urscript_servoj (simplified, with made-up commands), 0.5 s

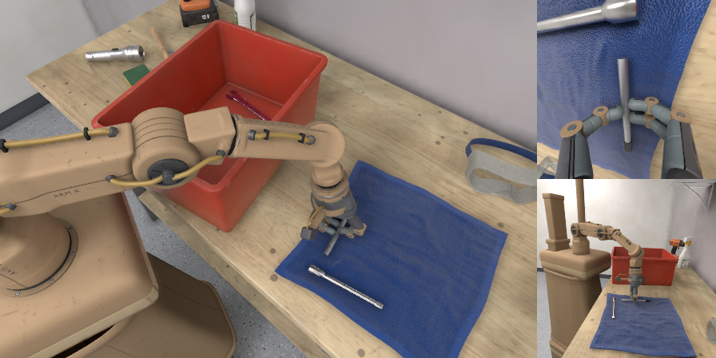R joints 12 81 34 -32 64 -141, 515 -143 863, 13 -24 -96, -47 84 -27, 4, tips 0 -10 108, 10 8 109, -10 8 109. Torso joints 499. Camera 278 -329 1448, 25 50 -83, 88 -48 -2
servoj([0.2079, 1.4154, 0.5988, -0.5595, 1.1217, -2.4693])
rq_move(245)
set_thumb([0.000, -0.010, 0.108])
set_index([0.010, 0.008, 0.109])
set_middle([-0.010, 0.008, 0.109])
set_torso([0.499])

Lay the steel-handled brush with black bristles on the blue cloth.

servoj([0.2131, 1.4242, 0.5719, -0.5616, 1.1414, -2.4862])
rq_move(197)
set_thumb([0.000, -0.024, 0.108])
set_index([0.010, 0.021, 0.109])
set_middle([-0.010, 0.021, 0.109])
